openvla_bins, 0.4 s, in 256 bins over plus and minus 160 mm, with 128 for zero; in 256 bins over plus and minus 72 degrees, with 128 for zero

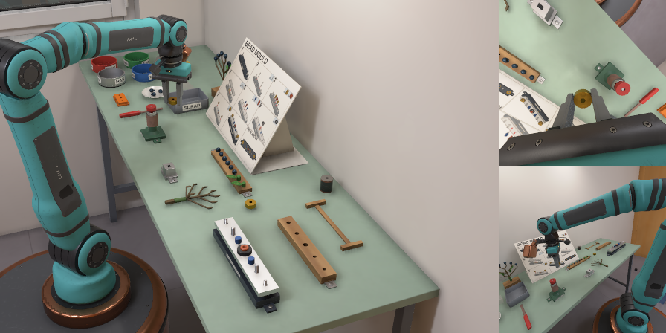R -237 -207 2054, -2 85 52, -96 -16 23, 30. Camera 1050, 1 -85 -52

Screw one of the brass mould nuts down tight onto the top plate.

154 171 69 128 107 115 0
